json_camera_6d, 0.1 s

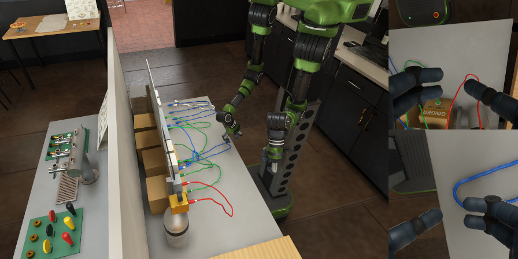R 250 77 1683, 1 73 68, -97 17 -17, 23, tips 0 -21 130, 12 19 131, -12 19 131. L 331 164 1132, -3 63 77, 8 77 -63, 23, tips 0 21 130, 12 -19 131, -12 -19 130. Base. Camera 1229, -2 -75 -66
{"right": {"position": [0.250, 0.077, 1.683], "rotation": [0.238, 0.660, -0.713, -0.971, 0.169, -0.167], "gripper": 0.023, "thumb": [0.000, -0.021, 0.130], "index": [0.012, 0.019, 0.131], "middle": [-0.012, 0.019, 0.131]}, "left": {"position": [0.331, 0.164, 1.132], "rotation": [0.996, -0.042, 0.073, 0.079, 0.774, -0.628], "gripper": 0.023, "thumb": [0.000, 0.021, 0.130], "index": [0.012, -0.019, 0.131], "middle": [-0.012, -0.019, 0.130]}, "base": [0.000, 0.000, 0.000]}

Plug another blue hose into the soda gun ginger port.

{"right": {"position": [0.251, 0.089, 1.688], "rotation": [0.134, 0.659, -0.740, -0.991, 0.101, -0.089], "gripper": 0.023, "thumb": [0.000, -0.021, 0.130], "index": [0.012, 0.019, 0.131], "middle": [-0.012, 0.019, 0.131]}, "left": {"position": [0.331, 0.163, 1.132], "rotation": [0.996, -0.042, 0.073, 0.079, 0.774, -0.629], "gripper": 0.023, "thumb": [0.000, 0.021, 0.130], "index": [0.012, -0.019, 0.131], "middle": [-0.012, -0.019, 0.130]}, "base": [0.000, 0.000, 0.000]}
